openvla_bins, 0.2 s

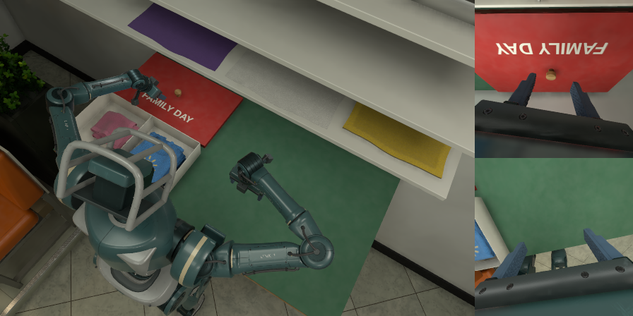R 32 105 1220, -3 40 91, 83 52 -21, 100. L -357 -295 1605, 22 8 97, -71 -67 22, 61. Base. Camera 1420, 5 -49 -87

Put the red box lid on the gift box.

128 128 128 128 128 128 231 140 122 142 129 130 104 141 128 128 128
